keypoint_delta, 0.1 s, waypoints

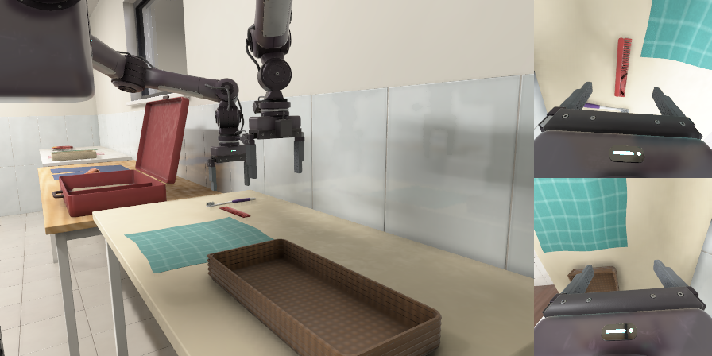R 17 125 860, 0 100 0, 86 0 51, 110. L -118 211 1182, 0 100 0, -81 0 -59, 110. Base. Camera 302, 0 16 99, 100 3 0

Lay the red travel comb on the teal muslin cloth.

L502508500532500523468500477 B500500500
